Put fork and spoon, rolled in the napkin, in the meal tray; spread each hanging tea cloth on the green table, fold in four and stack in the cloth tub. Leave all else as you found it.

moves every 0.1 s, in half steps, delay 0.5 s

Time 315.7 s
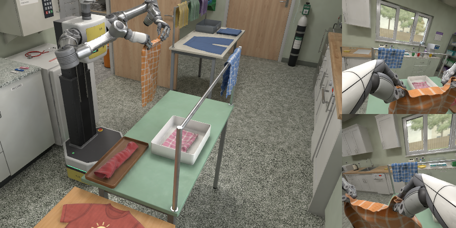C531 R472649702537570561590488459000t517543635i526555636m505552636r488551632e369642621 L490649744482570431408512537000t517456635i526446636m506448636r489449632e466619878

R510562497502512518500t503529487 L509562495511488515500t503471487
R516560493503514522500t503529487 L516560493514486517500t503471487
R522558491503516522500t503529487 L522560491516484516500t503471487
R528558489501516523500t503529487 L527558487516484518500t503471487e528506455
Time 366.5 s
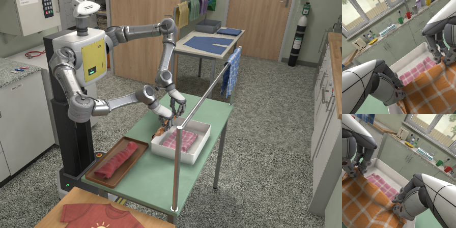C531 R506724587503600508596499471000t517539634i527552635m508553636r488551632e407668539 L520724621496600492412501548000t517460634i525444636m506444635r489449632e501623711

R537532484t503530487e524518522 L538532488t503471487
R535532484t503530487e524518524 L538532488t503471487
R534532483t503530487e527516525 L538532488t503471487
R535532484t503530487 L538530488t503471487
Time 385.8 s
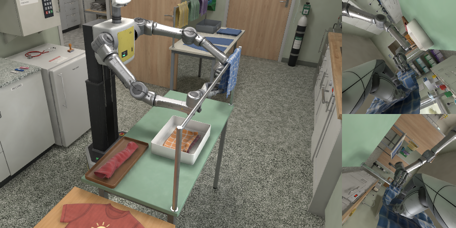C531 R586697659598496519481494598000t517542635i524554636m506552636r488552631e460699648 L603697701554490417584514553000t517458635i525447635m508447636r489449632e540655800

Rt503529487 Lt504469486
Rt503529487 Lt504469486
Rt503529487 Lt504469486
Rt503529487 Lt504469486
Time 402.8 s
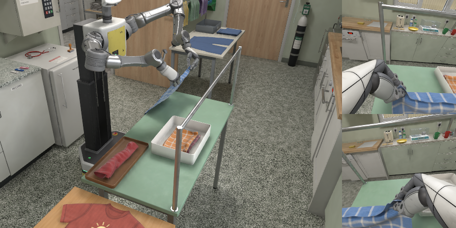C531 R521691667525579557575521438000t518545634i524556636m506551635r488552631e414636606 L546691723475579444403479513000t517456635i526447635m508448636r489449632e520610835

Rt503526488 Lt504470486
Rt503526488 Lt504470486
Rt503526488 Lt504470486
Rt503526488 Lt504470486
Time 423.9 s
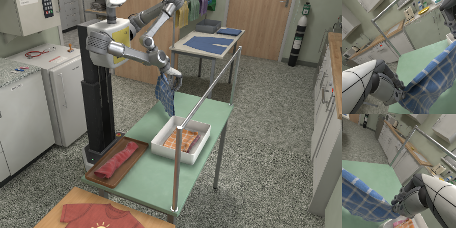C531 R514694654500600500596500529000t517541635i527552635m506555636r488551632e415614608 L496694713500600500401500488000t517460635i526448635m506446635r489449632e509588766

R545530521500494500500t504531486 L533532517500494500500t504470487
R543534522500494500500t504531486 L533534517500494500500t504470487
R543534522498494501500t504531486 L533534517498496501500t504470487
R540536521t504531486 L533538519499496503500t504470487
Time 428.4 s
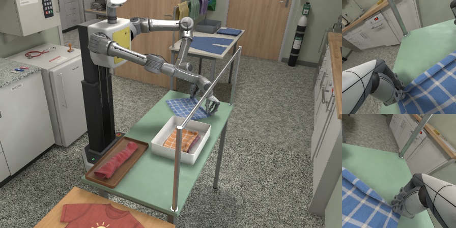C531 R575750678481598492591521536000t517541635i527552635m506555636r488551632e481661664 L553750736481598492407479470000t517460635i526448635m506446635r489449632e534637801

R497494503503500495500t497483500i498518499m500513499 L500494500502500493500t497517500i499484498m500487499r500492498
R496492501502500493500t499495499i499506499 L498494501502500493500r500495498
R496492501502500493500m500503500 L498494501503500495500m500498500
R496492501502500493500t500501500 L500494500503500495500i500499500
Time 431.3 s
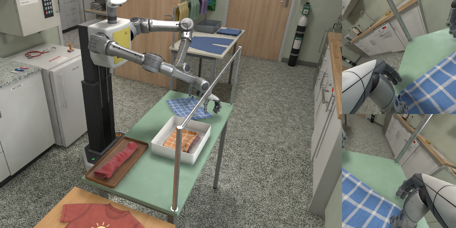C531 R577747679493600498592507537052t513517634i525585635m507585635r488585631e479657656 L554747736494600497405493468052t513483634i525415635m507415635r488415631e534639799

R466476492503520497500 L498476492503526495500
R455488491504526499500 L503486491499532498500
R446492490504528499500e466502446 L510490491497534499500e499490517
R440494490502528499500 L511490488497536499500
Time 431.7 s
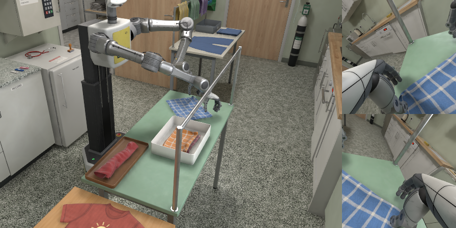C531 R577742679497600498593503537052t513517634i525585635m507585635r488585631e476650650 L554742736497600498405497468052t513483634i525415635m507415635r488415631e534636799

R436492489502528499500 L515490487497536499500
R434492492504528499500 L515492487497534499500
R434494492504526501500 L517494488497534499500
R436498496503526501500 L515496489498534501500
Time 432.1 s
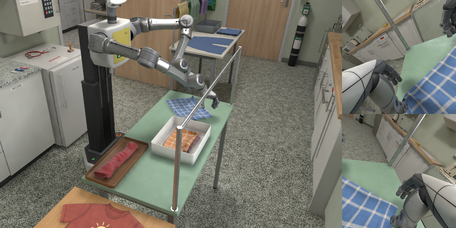C531 R570737677501600500597499523052t513517634i525585635m507585635r488585631e470645641 L554738734501600499401501486052t513483634i525415635m507415635r488415631e534633802

R439498499503528501500 L515496489498534501500e499498517
R445498505502528499500 L515496487497534499500e499498511
R451498510502528499500 L512496486497534499500
R456500512500530500500e497508499 L510498484497534499500
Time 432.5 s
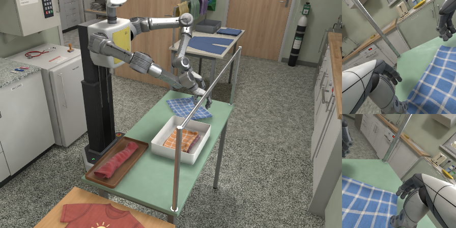C531 R558736675502600502600498503052t513517634i525585635m507585635r488585631e461649629 L557736731501600498401501511052t513483634i525415635m507415635r488415631e534632807

R461500515501532502500e506510506 L508500485496532501500
R465500516500534500500e509512510 L505500482496532501500
R465502516500534500500e510518511 L504498480498532501500
R466502517500534500500 L503498476498532501500
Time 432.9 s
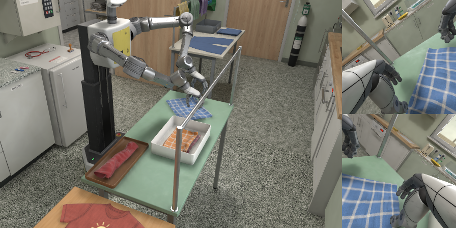C531 R546735675503600503599497483052t513517634i525585635m507585635r488585631e455653624 L561736728501600497406502535052t513483634i525415635m507415635r488415631e533631810

R466502519500534500500 L500500475498532501500
R466504519500534500500 L500502473498530501500
R468504519500534500500 L500502473498530501500
R471504522500534500500 L498502469498532501500
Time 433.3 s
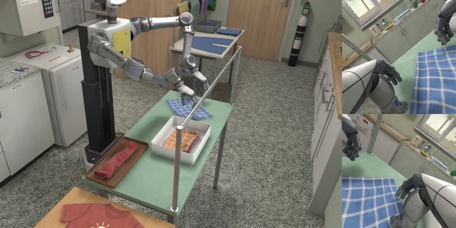C531 R538736678505600503592497461052t513517634i525585635m507585635r488585631e455655625 L562736725499600496417502556052t513483634i525415635m507415635r488415631e533631811

R472506524500534500500e524522530 L496504468498532501500
R473508526501534502500e525522532 L496504468498532501500
R475508525500534500500e523524532 L495506466498532501500
R479508526500532500500 L494506468498528501500
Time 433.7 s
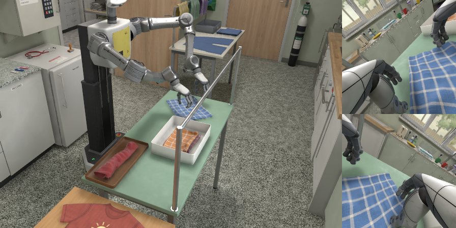C531 R532736681506600502579496439052t513517634i525585635m507585635r488585631e458660628 L563737719498600496432502573052t513483634i525415635m507415635r488415631e534632809

R483506525500528500500 L493506473498524501500
R487506519500522500500 L495504478498518501500
R490504514500514500500 L495502485498514501500
R494502508500508500500 L496500493
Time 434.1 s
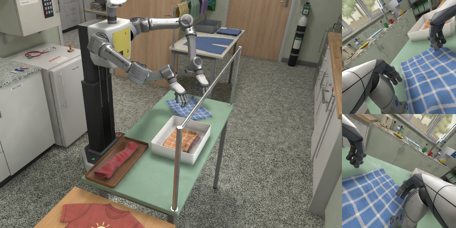C531 R527738686507600501562497422052t513517634i525585635m507585635r488585631e462665633 L563738712496600495451502587052t513483634i525415635m507415635r488415631e534634803

hold
L497498499500500500500
hold
R498498501
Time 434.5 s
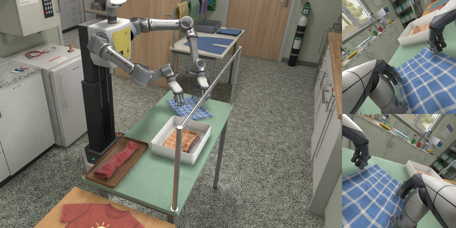C531 R524739690508600500547497412052t513517634i525585635m507585635r488585631e465669639 L562739707495600495465503594052t513483634i525415635m507415635r488415631e534636799

hold
hold
R500498500
hold
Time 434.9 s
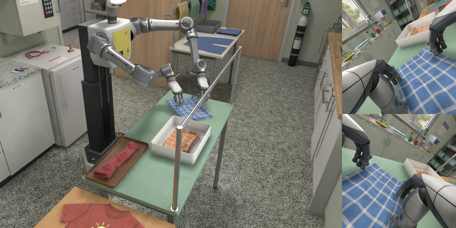C531 R523739691508600500545497411052t513517634i525585635m507585635r488585631e465670639 L562739706495600495467503595052t513483634i525415635m507415635r488415631e534636798

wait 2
R501504502 L496504499500502500500
R501510502 L494510496
R501518502 L494518494500504500500
R503526501501500497500 L493524492498506501500
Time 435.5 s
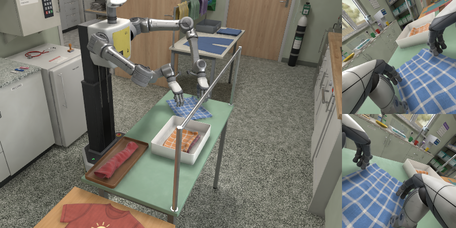C531 R524739691508600500545497411052t513517634i525585635m507585635r488585631e465670639 L562739706495600495467503594052t513483634i525415635m507415635r488415631e534636798

R503534501e500514506 L493532492498508501500
R500538500 L494538494499508503500
R500534500 L495536497
R498532501 L496532499500502500500
R498522501 L498522501
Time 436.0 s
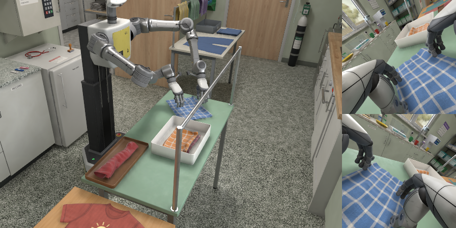C531 R524742691508600500545497411052t513517634i525585635m507585635r488585631e465672640 L561742705494600495470503595052t513483634i525415635m507415635r488415631e534640797

R496516501 L498514501
L498506501
hold
Lt500501501
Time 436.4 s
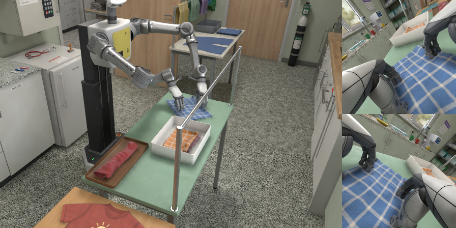C531 R525750691508600501545497411052t513517634i525585635m507585635r488585631e465676642 L560750704492600495474503596052t513483634i525415635m507415635r488415631e534647796

hold
Rt500501500i500499500m500498500r500498500 Lt500499501i500501500m500502500r500502500
Rt501504500i500495500m500495500r500495500 Lt501496500i500505500m500505500r500505500
hold
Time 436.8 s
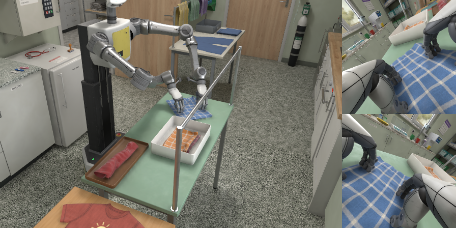C531 R525752692509600501545497411051t513518634i525585635m507585635r488585631e465677642 L560752704493600495474503597051t513482633i525415635m507415635r488415631e534649795

Rm500495500r500495500 Lt501495500i500505500m500505500r500505500
Ri500496500m500495500r500495500 Li500505500m500505500r500505500
Ri500496500m500495500r500495500 Lm500505500
Rt501504500m500495500r500495500 Lt501495500i500504500m500505500r500505500
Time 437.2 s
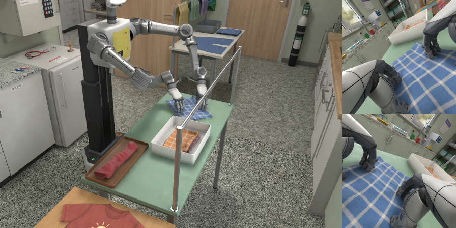C531 R525752691509600501545497411050t513518634i525584635m507584635r488584631e465677642 L560752704493600495474503597051t513482634i525415635m507416635r488416631e534648795

Ri500496500m500495500r500495500 Li500504500m500505500r500505500
Ri500496500m500495500r500495500 Lt501495500i500504500m500505500
Rt501504500m500496500r500495500 Lt501495500i500504500m500505500r500505500
Ri500496500m500496500r500495500 Lt501495500i500504500m500505500r500505500
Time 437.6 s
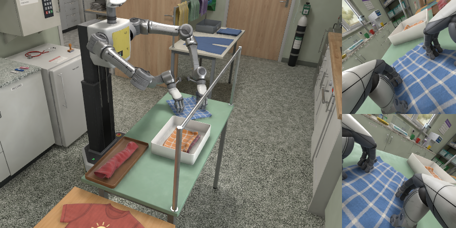C531 R525752692509600501545497411043t513519634i525578635m507578635r488578631e465677642 L560752704493600495474503597042t513481634i525422635m507422635r488422631e534648795

Rt501505500i500496500m500495500r500495500 Lt501494500i500504500m500505500
Rr500495500 Lt501494500i500505500m500505500r500505500
Ri500496500m500495500r500495500 Lt501494500i500505500m500505500r500505500
Rt501505500i500496500m500495500r500494500 Lt501494500i500505500m500505500
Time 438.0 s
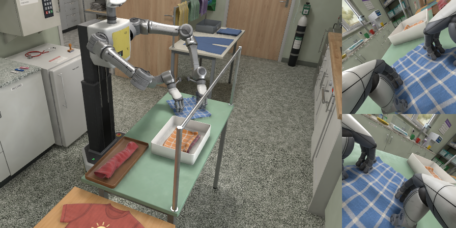C531 R525752692509600501545497411037t514520634i525574635m507573635r488572631e465677642 L560752704493600495474503597035t514478634i524427635m507428635r489427631e534648795

Ri500496500m500495500r500494500 Lt501494500i500505500m500505500r500505500
Rt501504501i500496500m500495500r500494500 Lt501494500i500505500m500505500r500505500
Rt501504500i500496500m500495500r500494500 Lt501494500i500505500m500506500r500505500
Rt501505500i500496500m500495500r500494500 Lt501494500i500505500m500506500r500505500
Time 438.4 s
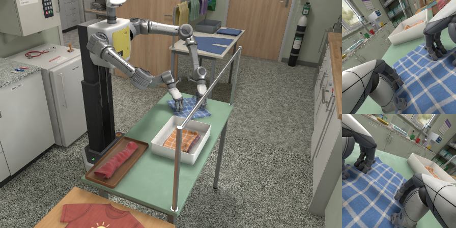C531 R525752692509600501545497411030t514523634i525569635m507569635r488566632e465677642 L560752704493600495474503597026t514475634i525432635m507434635r489433631e534648795

Rt501506500i500496500m499495500r500494500 Lt501493500i500505500m500506500r500505500
Ri500496500m499495500 Lt500497500i500506500m500506500r500505500
Rt501505500i500496500m500495500 Li500507499m500502499r500505500
Rt501506500i500495500m500495500 Li500508498r500504500
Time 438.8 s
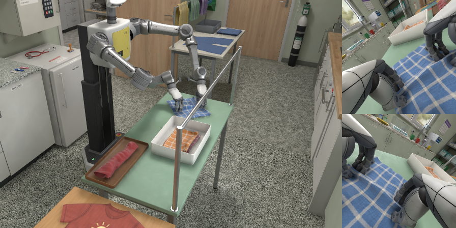C531 R525752692509600501545497411022t515526634i525565635m507564635r488559632e465677642 L560752704493600495474503597015t515470635i525438636m507439636r489439631e534649795

R497508499t501507500i500495500m500501500 Lt502482496i498508497m499505498
R497508499t500502500i500495500m500501500 Lt503472491i497512494m499509496
Ri500494499 Lt504464486i495516492m499511495
Rt501509498i499496498m500497499 Lt504469487m499510495
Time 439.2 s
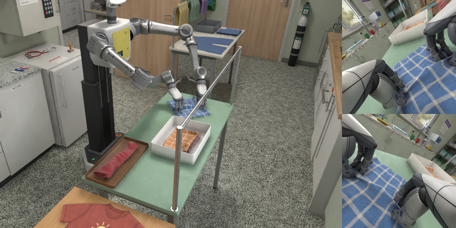C531 R525752692509600501545497411013t515530634i525560635m506559635r488552632e465677642 L560752704493600495474503597010t515469636i525442637m507444637r489445631e534649795

Rt502520495i498491496m499494498 Lt503471488
Rt504530489i496487493m499491496 Lt503472488i501516493
Rt504531488i497487493m499491496 Lt503472488
Rt503530488 Lt503472488
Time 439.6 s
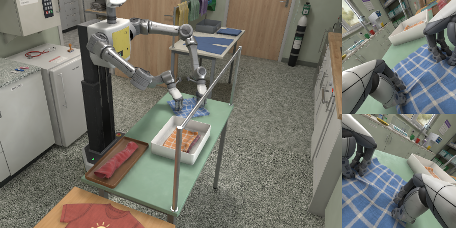C531 R525752691509600501545497411009t515532635i525556636m507559635r488552632e465677642 L560752704493600495474503597000t516462634i525446635m507445635r489448631e534649795

Rt503530488i499486493 Lt503471488
Rt504530488m500493497 Lt503471488
Rt504531488 Lt503471488
Rt504531488 Lt503471488m499510496
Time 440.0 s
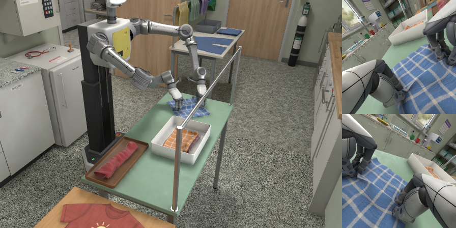C531 R525752692509600501545497411001t516536634i523551635m506556634r488552632e465677642 L560752704493600494474504597000t517461634i522445635m506446635r489448631e534649795

Rt504531488m500492496 Lt503471488
Rt504531488 Lt503471488
Rt504531488m499491496 Lt503471488
Rt504531488 Lt503471488
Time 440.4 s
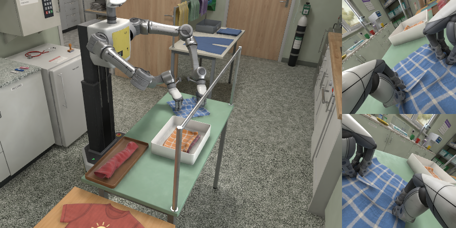C531 R525752691509600501545497411000t516536634i524550634m506554634r488552632e465677642 L560752704493600494474504597000t517462634i526446635m506446635r489448631e534649795

Rt504531488i496487494 Lt503471488
Rt504531488 Lt503471488
Rt504531488 Lt503471488
Rt504531487i497485493 Lt503471488
Rt504531487 Lt503471488
Rt504531487i497485493 Lt503471488
Rt504531487 Lt503471488
Rt504531487 Lt503471488
Rt504531487 Lt503471488
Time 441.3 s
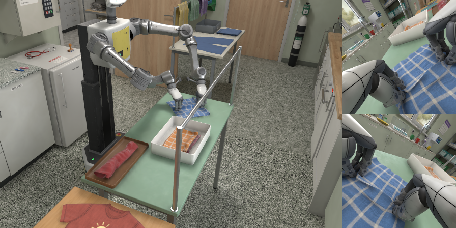C531 R525752691509600501545497411000t516537635i525550634m506554635r488552632e465677642 L560752704493600494474504597000t517462634i526446635m505446635r489448631e534649795

Rt504531487 Lt503471488
Rt504531487 Lt503471488
Rt504531487 Lt503471488
Rt504531487 Lt503471488
Rt504531487 Lt503471488
R497506499t504531487 Lt503471488
R497500499t504531487 L499498503t503471488
R497490499t504531487 L499488503t503471488
R498474501t504531487 L499474503t503471488i495515493
R498460501t504531487m500491496e504476492 L498458501t503470488
R496446501499498498500t504531487e505466490 L496444501500498500500t503470488
R497440499499496498500t504530487e504460486 L496438501500496500500t503470488
R499438492500490500500t504531487 L496438501500490500500t503470487i494515493m501511494
R502440487501486502500t504531487 L496440499500486500500t503470487
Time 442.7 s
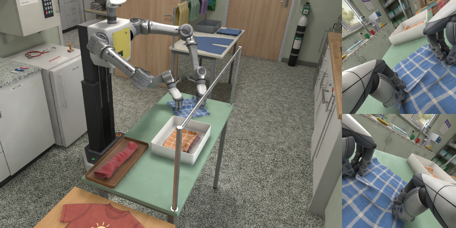C531 R525751691509600501545497411000t516538634i525550634m506553635r488552632e465676641 L560751704493600495474503597000t517462634i526447635m505446636r489448631e534647796

R503440482500484500500t504531487 L494440500500484500500t503470487
R501440479500484500500t504531487m498491496 L491442499500484500500t504470487i492514494
R503442476500484500500t504531487e484452470 L492442501500484500500t504470487
R502444474500484500500t504531488e482452470 L491442499500484500500t504470487
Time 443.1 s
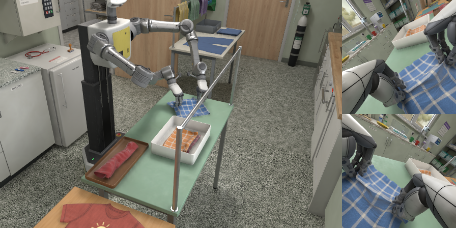C531 R525740691510600501547496412000t517538634i525551634m508553635r488552632e465668638 L560740704493600494472504596000t517462634i527446635m505445636r489448631e534636797

R502446474500482500500t504531487e477454468 L489444499502482499500t504470487i494517492
R500448473500480500500t504531487 L487448498502480499500t504470487
R500448473500476500500t504531487 L482448497500478500500t504470487e484446484
R500450473500476500500t504531487 L480452498500476500500t504469487m497512494e483448487
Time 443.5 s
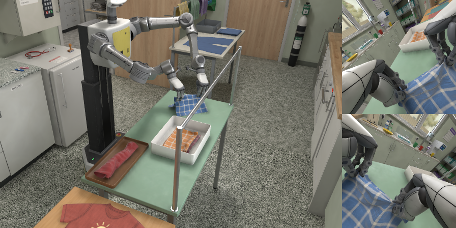C531 R526728687509600502556497418000t517539634i525551635m507552635r488552632e462659632 L559728704494600493461504592000t517461634i527447635m509446636r489448631e533625799

R499452471500476500500t504531487 L476452497500476500500t504469487
R496456470500476500500t504531487 L473456496500476500500t504469487
R495456470500474500500t504531487m499491495 L469456495500476500500t504469487
R493456473500476500500t504530487 L467458496502476499500t504469487
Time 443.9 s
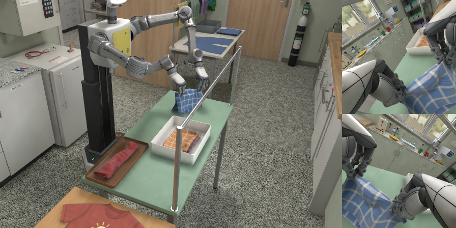C531 R527717682509600503567497426000t517539635i525551635m506552636r488552632e456650625 L557717703495600493449504586000t517462634i527447635m509446636r489448631e530614798

R492456475500476500500t504530487m500491495 L468458498502476499500t504469487e483466487
R491458478502476499500t504530487e457466476 L466458498500476500500t504469487e490478495
R489460478502476499500t504530487e457468476 L464460499500476500500t504469487e492484496
R487462481499476498500t504530487e458472480 L461462498500476500500t504469487e487478487
